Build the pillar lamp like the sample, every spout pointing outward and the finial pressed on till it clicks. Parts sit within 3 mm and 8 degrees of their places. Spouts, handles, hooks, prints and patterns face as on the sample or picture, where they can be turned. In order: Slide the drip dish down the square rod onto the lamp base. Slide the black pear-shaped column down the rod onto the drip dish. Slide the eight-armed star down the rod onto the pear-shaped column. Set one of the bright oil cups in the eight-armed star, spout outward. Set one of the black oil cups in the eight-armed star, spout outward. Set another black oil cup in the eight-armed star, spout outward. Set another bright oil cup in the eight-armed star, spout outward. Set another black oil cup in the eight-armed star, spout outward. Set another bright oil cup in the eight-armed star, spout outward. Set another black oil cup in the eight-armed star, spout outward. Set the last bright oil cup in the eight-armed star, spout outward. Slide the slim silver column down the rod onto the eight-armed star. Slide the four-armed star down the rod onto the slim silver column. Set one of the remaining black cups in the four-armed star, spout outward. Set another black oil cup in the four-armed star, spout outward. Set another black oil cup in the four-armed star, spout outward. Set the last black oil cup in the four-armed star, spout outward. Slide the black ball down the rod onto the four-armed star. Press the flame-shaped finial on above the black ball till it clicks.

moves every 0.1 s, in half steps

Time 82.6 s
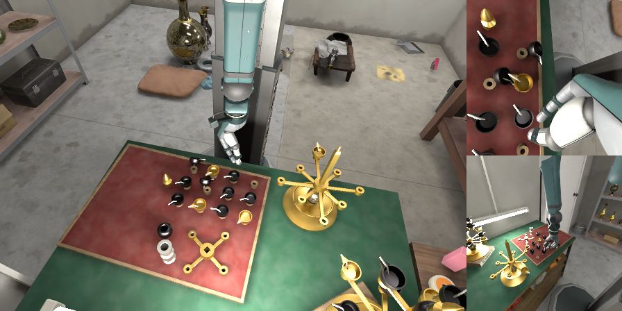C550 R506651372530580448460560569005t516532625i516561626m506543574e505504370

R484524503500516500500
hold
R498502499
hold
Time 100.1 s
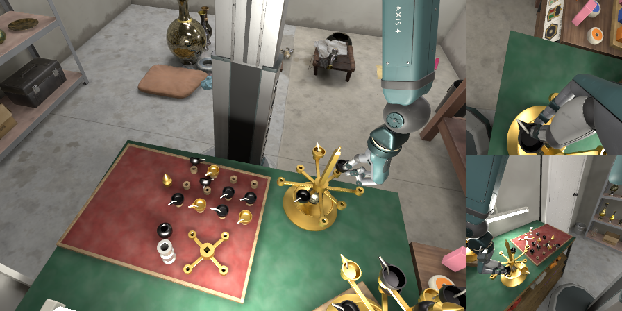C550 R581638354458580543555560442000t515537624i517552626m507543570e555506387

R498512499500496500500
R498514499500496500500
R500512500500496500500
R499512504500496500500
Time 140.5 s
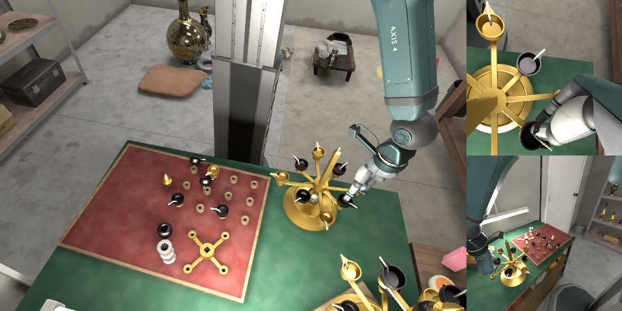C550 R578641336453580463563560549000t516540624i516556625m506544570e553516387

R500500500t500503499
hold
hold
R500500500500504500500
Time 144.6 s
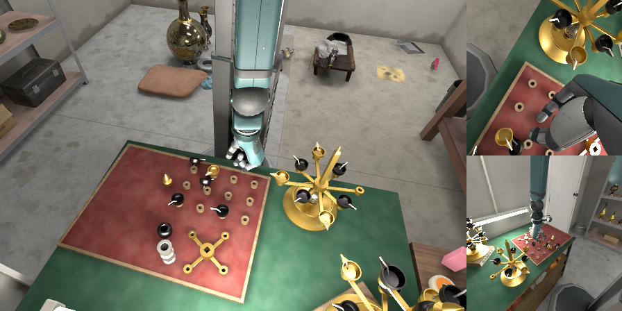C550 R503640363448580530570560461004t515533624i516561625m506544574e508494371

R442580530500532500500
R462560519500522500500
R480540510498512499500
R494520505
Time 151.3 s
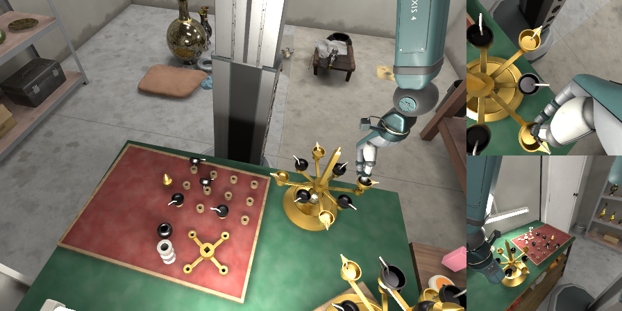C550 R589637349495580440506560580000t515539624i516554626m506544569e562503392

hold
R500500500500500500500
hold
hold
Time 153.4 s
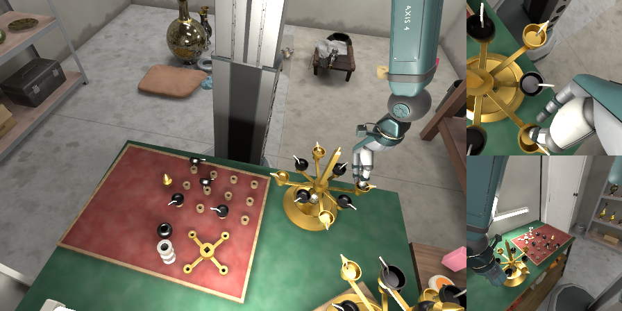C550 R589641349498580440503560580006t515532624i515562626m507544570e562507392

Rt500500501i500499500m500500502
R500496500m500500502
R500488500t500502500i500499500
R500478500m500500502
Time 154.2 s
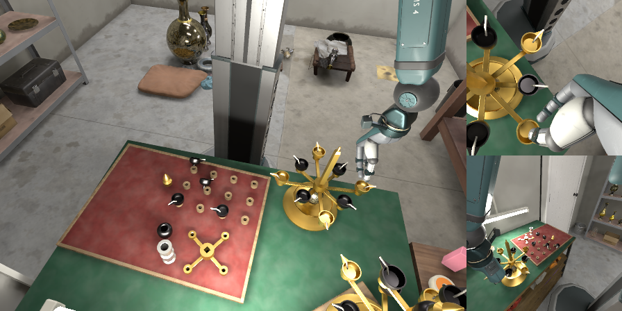C550 R589634350498580440503560580005t515533624i516561625m507544574e562500392

hold
hold
hold
R499494504500506500500
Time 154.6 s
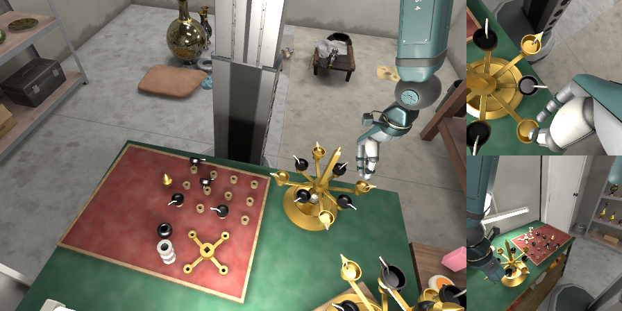C550 R589633350498580440503560580005t515533624i516561625m507544574e562499392

R495486509500516500500
R490478518500532500500
R485476527500548500500
R481476532500562500500
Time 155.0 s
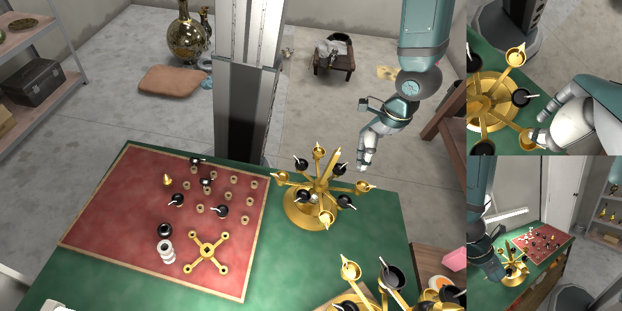C550 R586629354482580442523560576005t515533624i516561625m507544574e563494393

R478478535500570500500
R476484536500572500500
R476488534500574500500
R475494534500574500500
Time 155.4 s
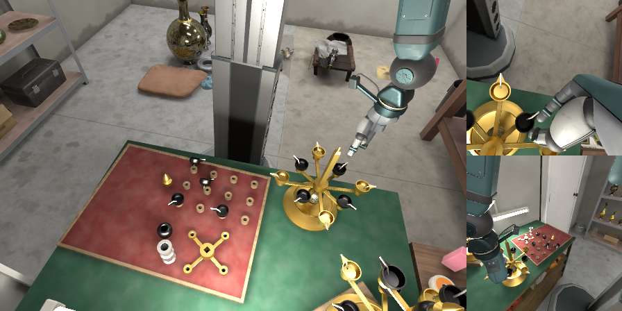C550 R580626362456580458558560555005t515533624i516561625m507544574e563488394

R475498532500574500500
R475506532500574500500
R476510530500572500500
R476512528500566500500
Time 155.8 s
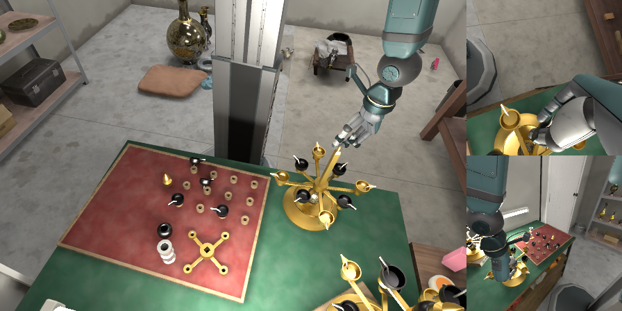C550 R575627369442580485578560519005t515533624i516561625m507544574e561486393

R479512525500556500500
R484516518500540500500
R491516510500522500500
R497512503500510500500
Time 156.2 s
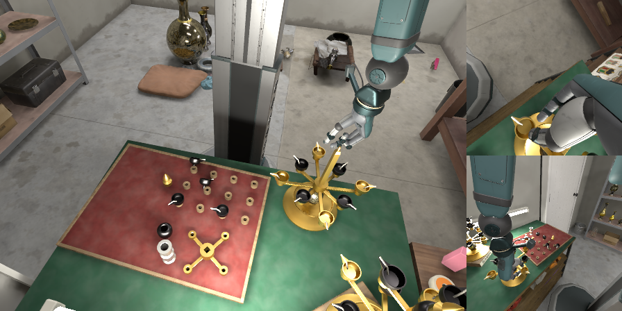C550 R572630373440580500580560500005t515533624i516561625m507544574e561488392

hold
R500500500
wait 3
R498514499
R498528499
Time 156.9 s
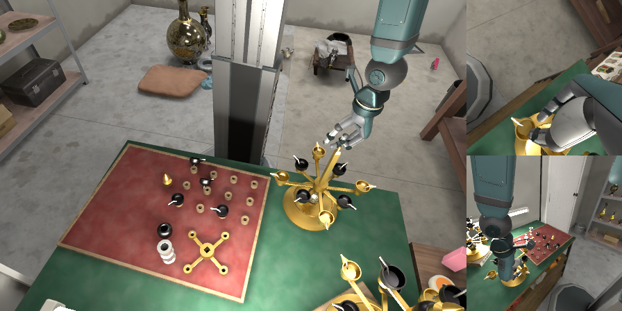C550 R572631373440580500580560499005t515533624i516561625m507544574e561489392

R496538501
R496538501
R496534501
R496528501500500500500
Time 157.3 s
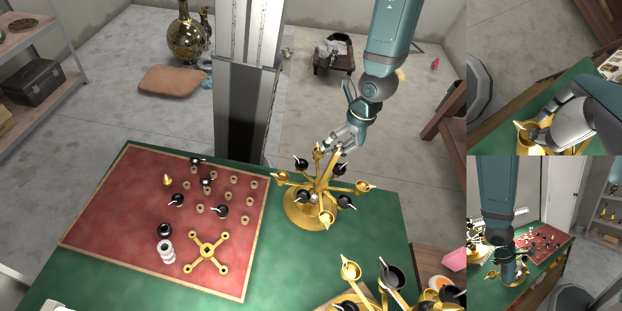C550 R571639373440580500580560499005t515533624i516561625m507544574e561496391

R496518501
hold
hold
hold
Rt500504500i500495500
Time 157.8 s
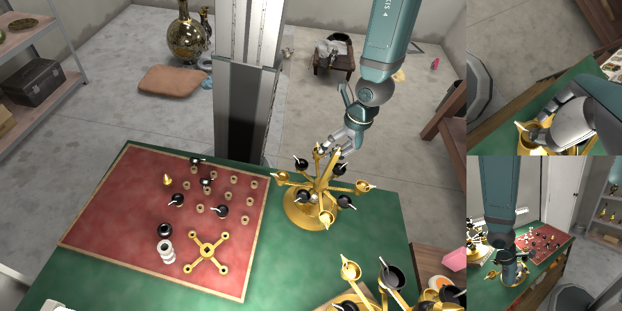C550 R571641373440580501580560499005t515533624i516561625m507544574e561498391

hold
Rt500504500
Rt500504500i501495500
Rt500504500i501495500
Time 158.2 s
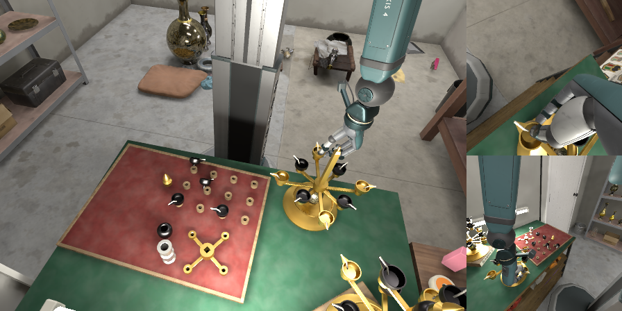C550 R571641373440580500580560499000t515538624i516556626m507544574e561498391

Rt500504500i500499500
Rt500502499i500497499
Rt500503498i500495498m500500498
Rt500504499i501493498m500500497
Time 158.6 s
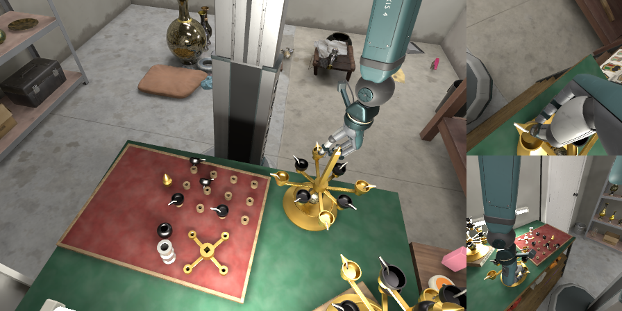C550 R571641373440580501580560499000t515538624i516555626m507544573e561498391

Rm500500497
Ri501495499m500500497
hold
hold
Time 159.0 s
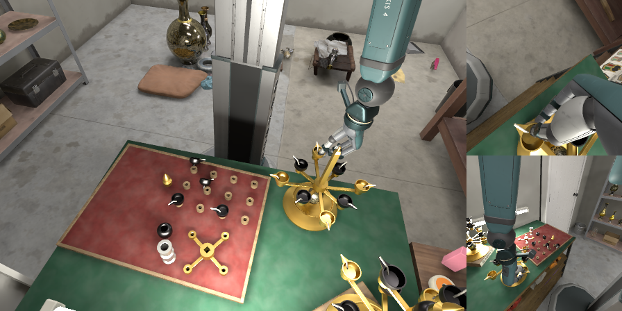C550 R571641373440580501580560499000t515539625i516555626m507544570e561498391

R501498498500508500500
R504498495500518500500
R504500493500522500500
R502500494500522500500
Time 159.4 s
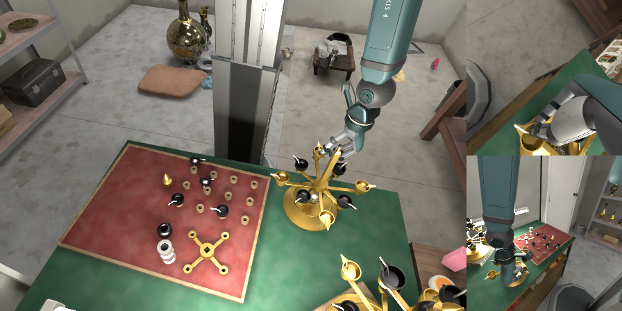C550 R571641372440580506579560491000t515539625i516554626m507544570e560499390

R501500496500514500500
hold
hold
hold
R503498499
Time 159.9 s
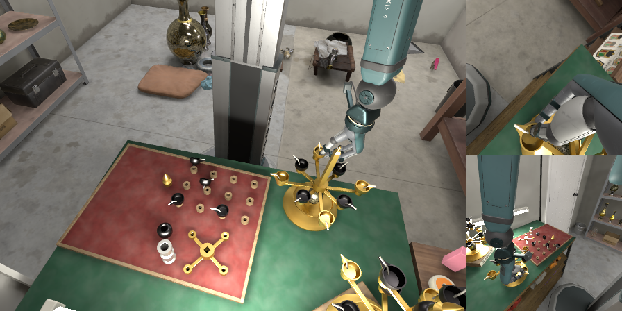C550 R571641372441580510579560486000t515538625i516554626m507544570e560499390

R503498499500502500500
R503500499
hold
hold
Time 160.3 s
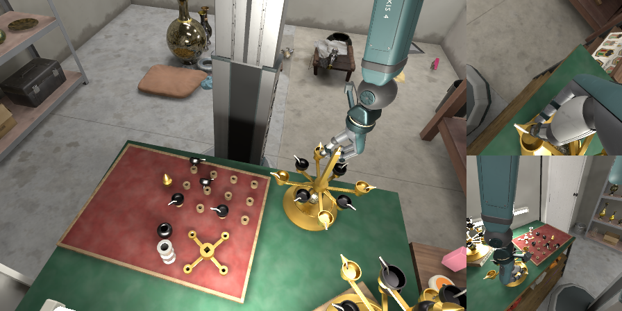C550 R572641372441580511579560486000t515539625i516554626m507544570e560499390

hold
Rt500502499i500498499
Rt499500500i500499500
Rt500498500i500502500
Rt500496500i500504500
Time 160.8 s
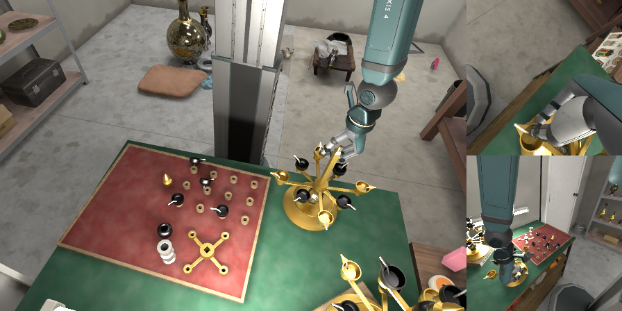C550 R572641372441580511579560486000t515537625i516555626m507544570e560499390

Rt500493500i499508499m500500501
Ri499506499m500500503
Rt500497500m500499503
Ri500501500m500500502
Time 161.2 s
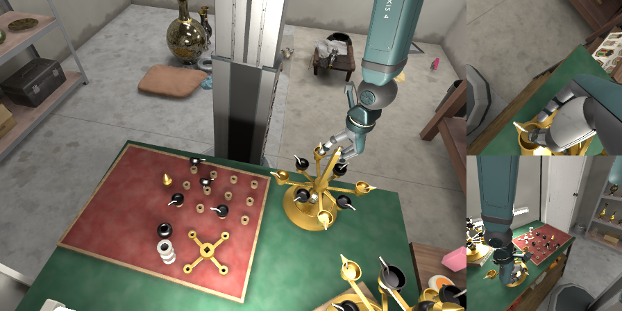C550 R572641372441580511579560486006t515531625i516561625m507543572e560499390

R500496500t501501499m500500502
R500488500
R500478500t500501500i500499500
R500468500
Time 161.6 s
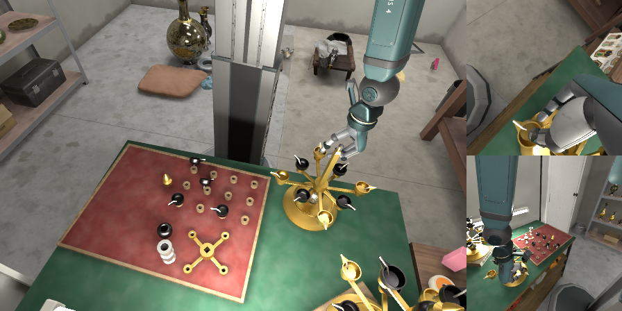C550 R572638372441580511579560486005t515532624i516561625m507544574e560497390

R499466502
R500472500
R500482500
hold
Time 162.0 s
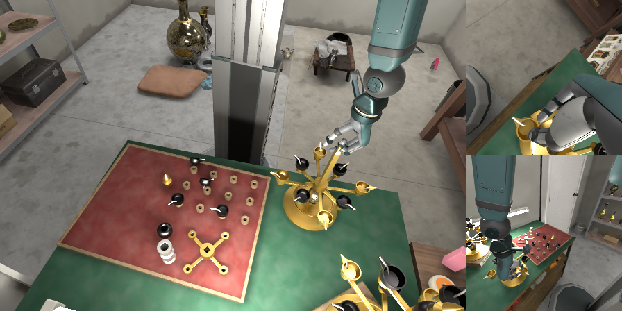C550 R572633372441580511579560486005t515533625i516561625m507544574e560492391

hold
hold
R496486499500502500500t500488500i499512500
R492468493498506499500t500484500i499516500
R480444483497516497500
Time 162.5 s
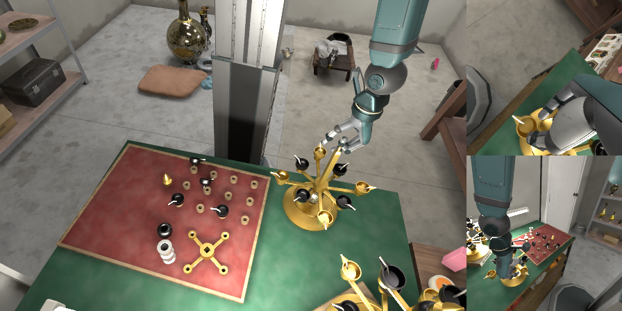C550 R571630371441580511579560484018t515524625i515570625m507544574e559488391

R470422476495524496500
R460400468492532493500
R453388464492536493500
R446386460492540493500
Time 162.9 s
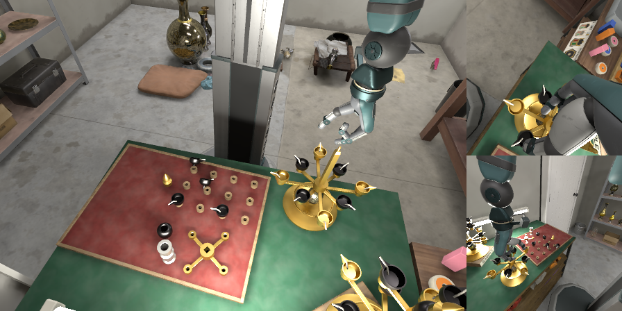C550 R564612366448583519576555465028t515517625i515577625m507544574e550470390

R441394456490546491500
R425422447487556488500
R408456439485566487500
R395496433484572484500
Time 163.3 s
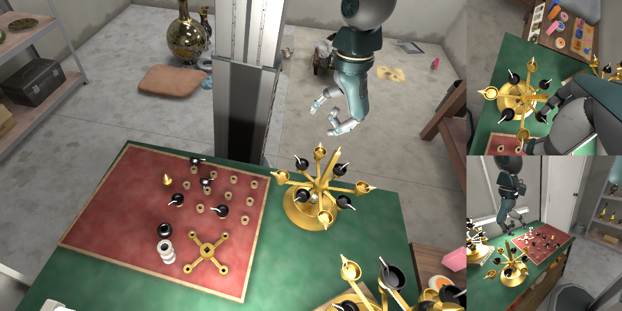C550 R550595356465589528560545434028t515517625i515577625m507544574e534455390

R389524433484574484500
R386542436482572484500
R383546440480572483500
R382550443478570483500
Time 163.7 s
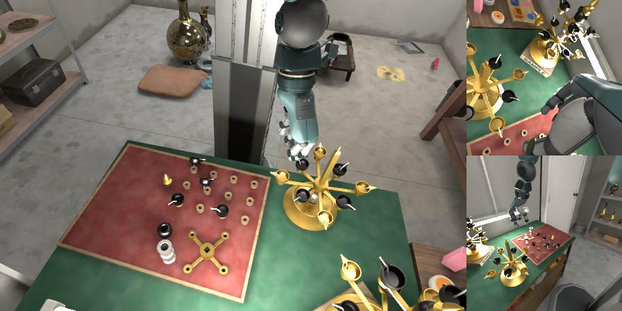C550 R530602342491595529522530407029t515517625i515577625m507544574e519460382

R381552445478568483500
R382554450476564482500
R382554454476562482500
R381558458476560482500
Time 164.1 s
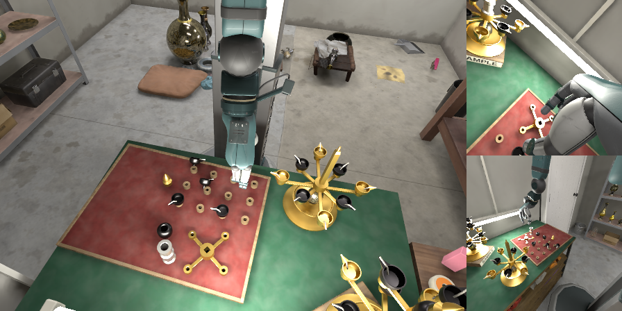C550 R508612331514598513479515403029t515517625i515577625m507544574e503471376

R381560460476560482500
R382562462474558481500
R383562467474554483500
R383564471472552483500
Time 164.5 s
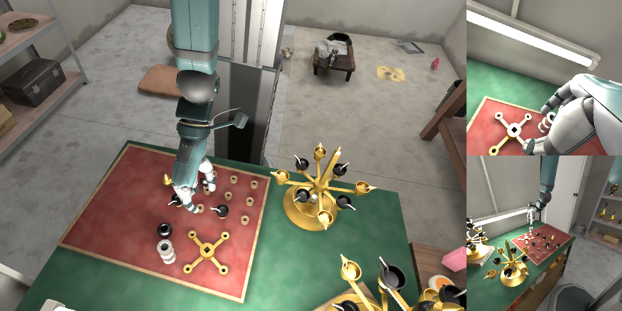C550 R485624322527595488444506418029t515517625i515577625m507544574e488487373

R386566474472550483500
R396564477473544485500
R409558482477536486500
R434544489484526491500
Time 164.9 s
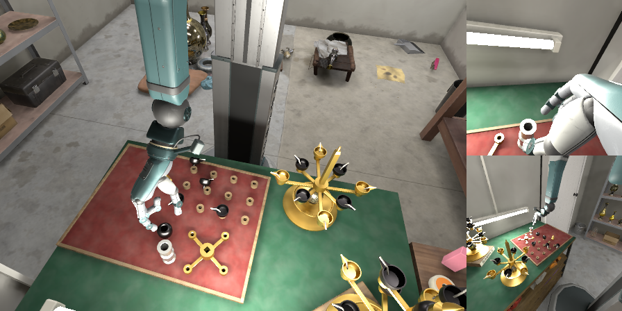C550 R467634316530589465423501436029t515517625i515577625m507544574e477505375

R458530495489516494500
R477516499494508498500
hold
hold
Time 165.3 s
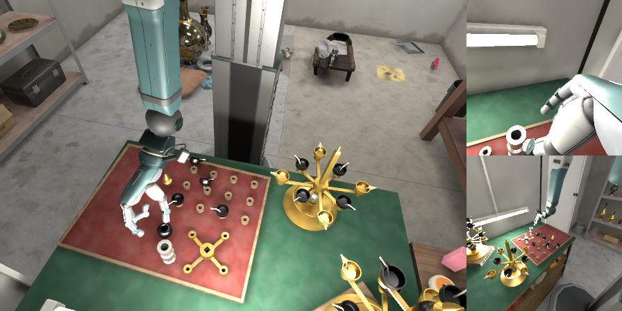C550 R459639315529585456417500445029t515517625i515577625m507544574e474511377

hold
R504506493500498500500
R512514483
R522528471500494500500
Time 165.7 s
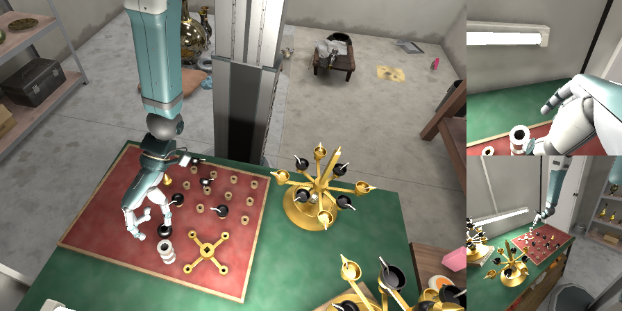C550 R461641313530585456417501444029t515517625i515577625m507544574e475513377

R526538464500492500500
R522542471
R512542483
R504540495
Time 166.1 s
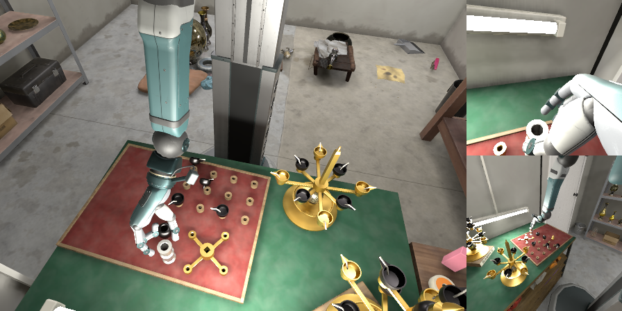C550 R465650308532585458419501441029t515517625i515577625m507544574e479523377

R500538500
R500532500
R500526500499500502500
R500514500
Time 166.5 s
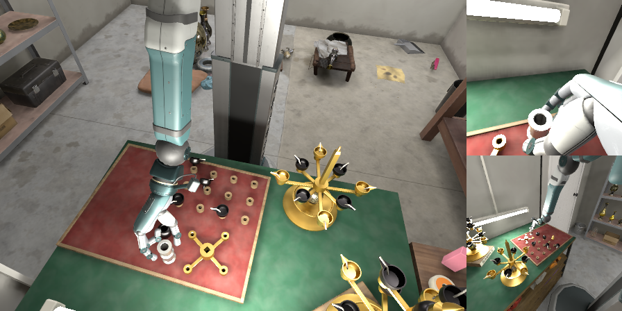C550 R465656308532585458419500441029t515517625i515577625m507544574e480531380

hold
R497500501500500500500
hold
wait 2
Rt500506500i500495500
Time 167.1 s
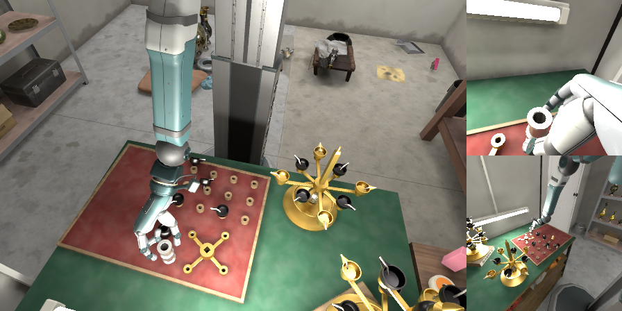C550 R465656308531585457419500441029t515517625i515577625m507544574e480532380

hold
Rt500506500i500495500
Rt500505500i500495500
Rt500505500i500495500
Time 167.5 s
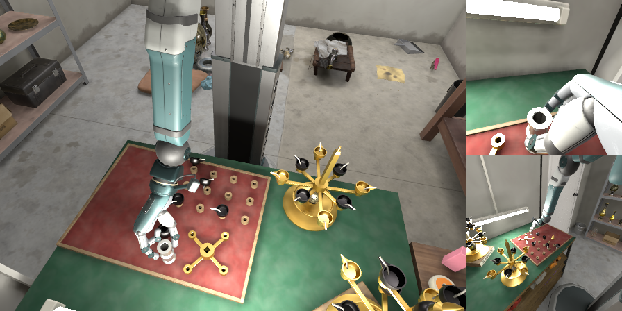C550 R465656308531585457419500441019t515523625i515571625m507544574e480532380

Rt500505500i500495500
Rt500505500i500495500
Rt500505500i500495500
Rt500499500i501495500
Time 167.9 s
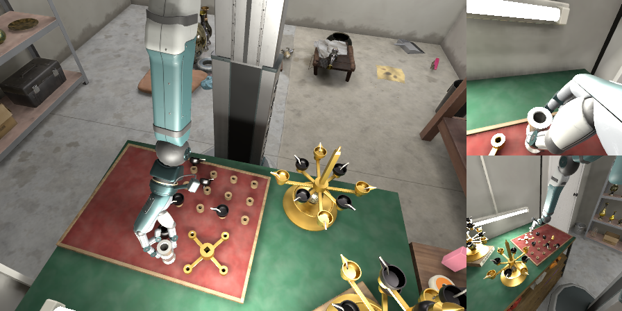C550 R465656308531585457419500441013t515527625i515566626m507544574e480532380

Rt500503499i501497499
Rt500508498i501493498m500500498
Rt501514496i501490496m500500497
Ri501489497m500500497
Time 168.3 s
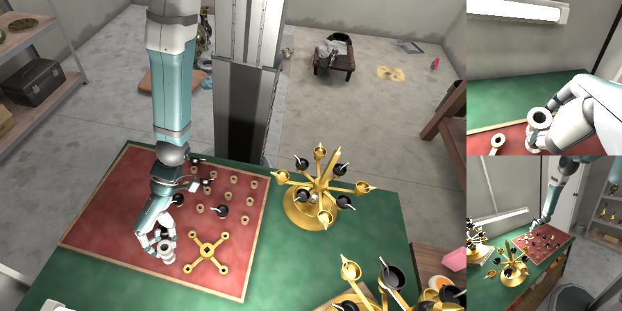C550 R465656308531585457419500441011t515528625i515565625m507544573e480532380

Rm500500497
R500494500i502488497m500500497
R500488500m500500497
R501474498m500500497
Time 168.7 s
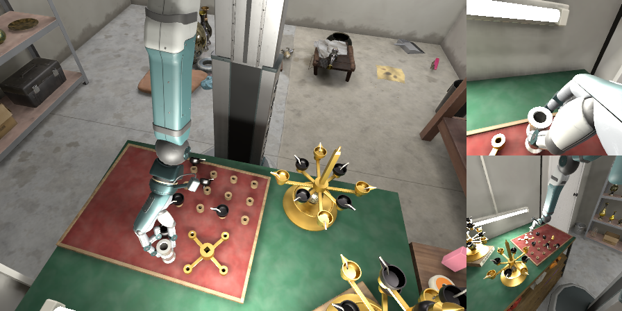C550 R465655308531585458419500441010t515529624i515565625m507544568e480531380

R501458498
R500446500m500500497
R500440500
R500444500m500500497
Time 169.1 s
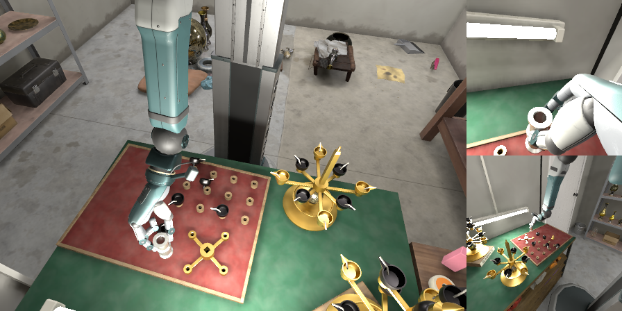C550 R465646308531585457419500441010t515529624i515565625m507544566e479520377

R500458500
R500476500
Rt502512497m500501499
R502496501
